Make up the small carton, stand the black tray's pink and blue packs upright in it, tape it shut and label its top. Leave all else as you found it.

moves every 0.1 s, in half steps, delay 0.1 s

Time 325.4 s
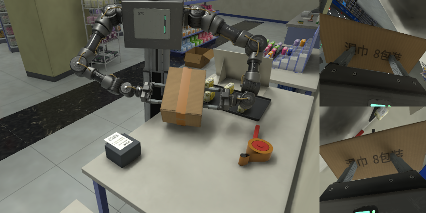C529 R506635528598502478519449584098e383608561 L557635516403502523481552417098e628576553

R510470505537510487500 L465476505538506493500
R510474505537510487500 L464478503537508491500
R509478504538510486500 L464482503537508491500
R509478504539510488500 L463484504537508491500
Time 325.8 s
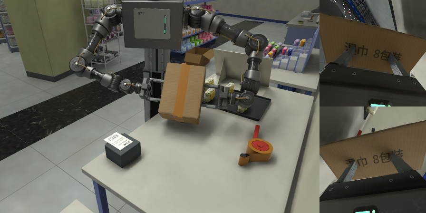C529 R505632529596500473519427566098e380610565 L555631515404501528482573434098e627575551

R509480504539510488500e507508507 L463484504538508489500
R509482504537508487500 L463486504535508488500
R511486503537508487500 L464488506535508488500
R510486501538510486500 L464490506537508487500
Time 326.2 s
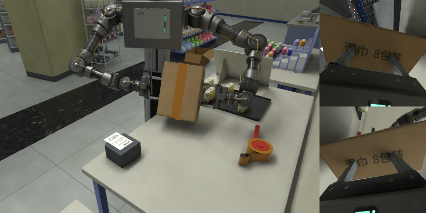C529 R503630531595500468515411544098e378611569 L552629514405501533486589457098e625574547

R510488501538510486500 L464492506537508487500
R508488502538508486500 L464492506537508487500
R510488501538508486500 L464492506537508487500
R510490501537508484500 L464492506536508485500
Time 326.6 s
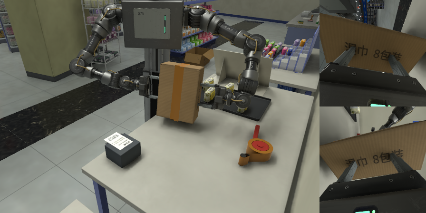C529 R501629533593500463506401516098e377615575 L549629513407501538494599485098e621574542

R511490503537508484500 L465494508536508485500
R510490501537508484500 L465492508536510485500
R508490502539508483500 L463494509537510484500
R510490501538508481500 L462492507536510482500
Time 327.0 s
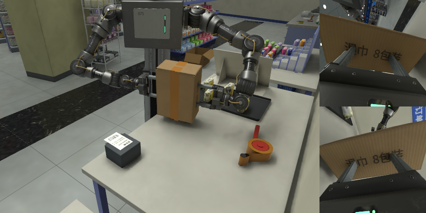C529 R500629534591500458497400494098e377617579 L547629512409500542504600507098e618574539

R510490501538508481500e513514506 L463492509536508482500
R510490501536508482500 L465492508536510482500
R510490501536508482500 L466494509534510484500
R509490499535508481500 L465494508536510482500
